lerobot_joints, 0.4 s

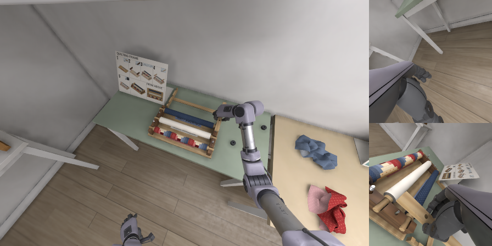R joints 22 15 100 40 -91 -54, 564 -285 949, 18 -11 -98, 50 87 -1, 18, tips 15 31 124, 22 64 125, 5 64 125, -12 42 56, -28 39 51. L joints -57 17 129 163 58 -134, 87 263 753, -25 5 -97, -87 -45 20, 96, tips 15 12 123, 26 -105 124, 5 -106 125, -16 -106 122, -40 -102 103. Torso joints 503. Base. Camera 225 -11 1598, 47 -8 -88, -16 -99 0
{"right_j1.pos": 22.1, "right_j2.pos": 14.6, "right_j3.pos": 99.8, "right_j4.pos": 40.3, "right_j5.pos": -91.0, "right_j6.pos": -54.1, "right_grip.pos": 19, "right_thumb_x.pos": 14.7, "right_thumb_y.pos": 30.9, "right_thumb_z.pos": 123.8, "right_index_x.pos": 22.0, "right_index_y.pos": 64.2, "right_index_z.pos": 125.0, "right_middle_x.pos": 5.0, "right_middle_y.pos": 64.3, "right_middle_z.pos": 124.6, "right_ring_x.pos": -11.7, "right_ring_y.pos": 42.0, "right_ring_z.pos": 56.3, "right_little_x.pos": -27.6, "right_little_y.pos": 39.2, "right_little_z.pos": 51.0, "left_j1.pos": -57.2, "left_j2.pos": 16.9, "left_j3.pos": 128.8, "left_j4.pos": 163.5, "left_j5.pos": 57.9, "left_j6.pos": -133.7, "left_grip.pos": 100, "left_thumb_x.pos": 15.0, "left_thumb_y.pos": 12.0, "left_thumb_z.pos": 123.1, "left_index_x.pos": 25.9, "left_index_y.pos": -105.4, "left_index_z.pos": 124.4, "left_middle_x.pos": 5.0, "left_middle_y.pos": -106.2, "left_middle_z.pos": 125.3, "left_ring_x.pos": -16.1, "left_ring_y.pos": -106.4, "left_ring_z.pos": 121.7, "left_little_x.pos": -39.7, "left_little_y.pos": -102.0, "left_little_z.pos": 103.2, "t1.pos": 502.6, "forward.pos": 0.0, "left.pos": 0.0, "turn_left.pos": 0.0}

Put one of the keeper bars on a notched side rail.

{"right_j1.pos": 22.3, "right_j2.pos": 14.7, "right_j3.pos": 99.6, "right_j4.pos": 40.3, "right_j5.pos": -90.9, "right_j6.pos": -54.2, "right_grip.pos": 4, "right_thumb_x.pos": 17.9, "right_thumb_y.pos": 54.3, "right_thumb_z.pos": 115.2, "right_index_x.pos": 21.0, "right_index_y.pos": 51.5, "right_index_z.pos": 121.1, "right_middle_x.pos": 5.0, "right_middle_y.pos": 52.6, "right_middle_z.pos": 119.9, "right_ring_x.pos": -11.5, "right_ring_y.pos": 41.3, "right_ring_z.pos": 56.7, "right_little_x.pos": -27.3, "right_little_y.pos": 39.3, "right_little_z.pos": 51.0, "left_j1.pos": -56.9, "left_j2.pos": 16.5, "left_j3.pos": 128.7, "left_j4.pos": 163.5, "left_j5.pos": 57.8, "left_j6.pos": -134.1, "left_grip.pos": 100, "left_thumb_x.pos": 15.0, "left_thumb_y.pos": 11.9, "left_thumb_z.pos": 123.1, "left_index_x.pos": 25.9, "left_index_y.pos": -105.4, "left_index_z.pos": 124.4, "left_middle_x.pos": 5.0, "left_middle_y.pos": -106.2, "left_middle_z.pos": 125.3, "left_ring_x.pos": -16.1, "left_ring_y.pos": -106.4, "left_ring_z.pos": 121.7, "left_little_x.pos": -39.7, "left_little_y.pos": -102.0, "left_little_z.pos": 103.2, "t1.pos": 502.6, "forward.pos": -79.5, "left.pos": 45.8, "turn_left.pos": -0.1}
